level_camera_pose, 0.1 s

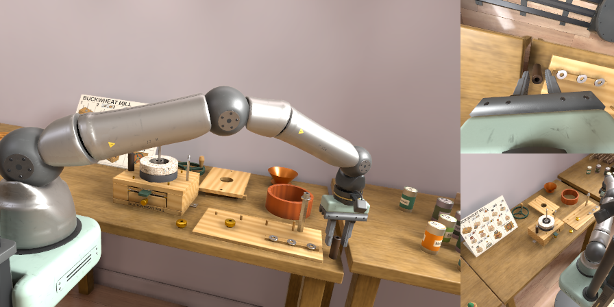R 329 448 759, 0 100 0, -100 -1 -7, 33. Base. Camera 499, 3 30 95, 99 -10 0
R582612440500600500400499493033 B500500500

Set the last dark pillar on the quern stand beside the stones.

R582612440500600500400500493000
